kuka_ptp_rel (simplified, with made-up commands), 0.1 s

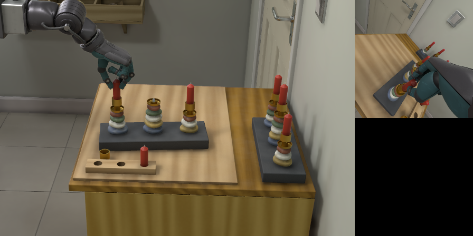R joints 10 90 35 15 -55 -24, 662 -47 990, 0 2 -100, 98 17 0, 12, tips 14 33 122, 24 59 122, 6 60 123, -8 29 64, -17 31 56. Torso joints 692. Base. Camera 639 -1483 1667, 12 87 -48, 99 -12 3

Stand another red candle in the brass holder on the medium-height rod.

PTP_REL {A1 -0.02, A2 0.09, A3 -0.6, A4 -0.02, A5 -0.07, A6 0.04}
GRIP(12.3)
SET_thumb({thumb_x -0.5, thumb_y -3.3, thumb_z 0.9})
SET_index({index_x 0.5, index_y 1.5, index_z 0.5})
SET_middle({middle_x 0.0, middle_y 1.5, middle_z 0.5})
SET_ring({ring_x 0.2, ring_y 0.3, ring_z 1.3})
